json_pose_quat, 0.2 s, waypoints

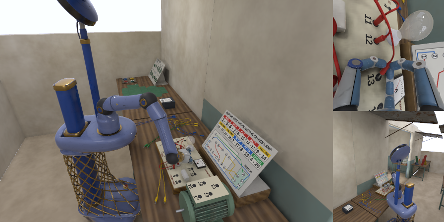R 590 -100 69, 42 70 -57, 89 -21 40, 7, tips 0 -14 133, 7 7 131, -7 8 132. Base. Camera 472 -1036 909, -3 88 -48, 100 3 1
{"arm": {"position": [0.590, -0.100, 0.069], "rotation": [0.118, -0.635, -0.618, -0.448], "gripper": 0.007, "thumb": [0.000, -0.014, 0.133], "index": [0.007, 0.007, 0.131], "middle": [-0.007, 0.008, 0.132]}, "base": [0.000, 0.000, 0.000]}

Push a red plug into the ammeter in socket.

{"arm": {"position": [0.592, -0.101, 0.066], "gripper": 0.000, "thumb": [0.000, -0.008, 0.131], "index": [0.005, 0.003, 0.129], "middle": [-0.005, 0.003, 0.130]}}
